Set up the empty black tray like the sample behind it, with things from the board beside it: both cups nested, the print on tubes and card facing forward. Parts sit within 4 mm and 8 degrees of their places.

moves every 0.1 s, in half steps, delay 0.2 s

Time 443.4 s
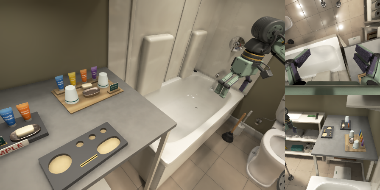C535 R600575385500600500409500458120e679557374

hold
R500512500
R500530500
R500544500
R500550500
R500536500
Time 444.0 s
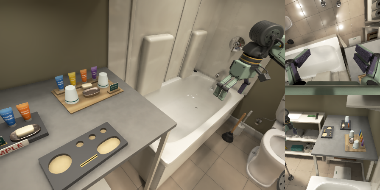C535 R600579385500600500409500459120e680558375

R500516500
hold
hold
hold
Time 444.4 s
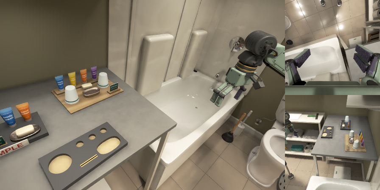C535 R600585385500600500409500458120e682562376

B502501500
B508505500
B516511500
B524516500
B530520500
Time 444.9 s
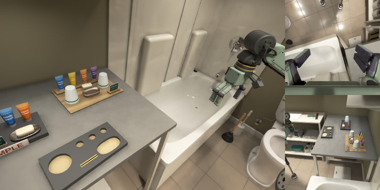C535 R599585386500600500409500458120e681562377

B537524500
B542528500
B548532500
B552535500
